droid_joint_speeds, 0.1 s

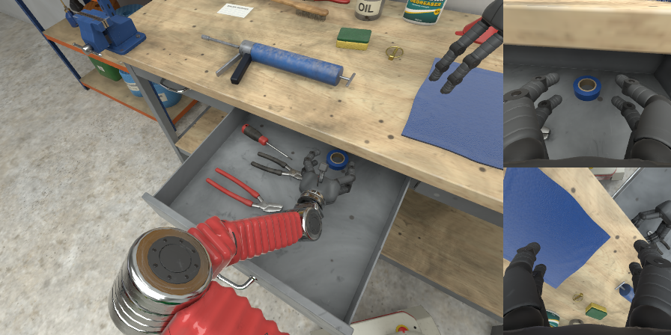R joints 152 16 -116 67 135 -101 -46, 570 -111 332, 0 0 -100, 0 100 0, 126, tips 18 -74 147, 18 74 147, -18 74 147, -18 -74 147. L joints -44 137 30 124 143 35 52, 614 115 61, 73 -61 -31, -65 -76 0, 77, tips 19 47 146, 18 -47 147, -18 -47 147, -18 47 146. Torso joints 223. Camera 233 339 690, 56 -1 -83, -19 -97 -12

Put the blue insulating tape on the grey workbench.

[0.00, 0.00, 0.00, 0.00, 0.00, 0.00, 0.01, 0.00, 0.000, 0.000, 0.000, 0.000, 0.000, 0.000, 0.000, 0.000, 0.000, 0.000, 0.000, 0.000, -0.19, 0.09, 0.16, -0.31, -0.21, -0.30, 0.18, 0.38, 0.000, 0.000, 0.000, 0.000, 0.000, 0.000, 0.000, 0.000, 0.000, 0.000, 0.000, 0.000, 0.000]
